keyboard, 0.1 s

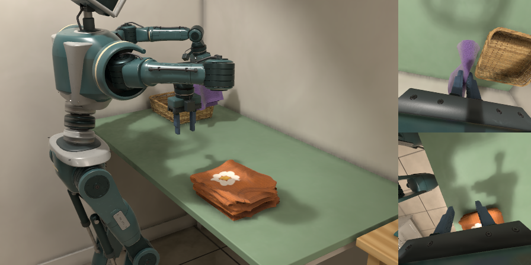R -54 598 1569, 0 100 0, 85 0 53, 50. L 17 548 2069, 15 98 10, -54 0 84, 9. Base. Camera 1579, 0 36 93, 100 1 0

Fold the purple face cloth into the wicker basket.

L> x4
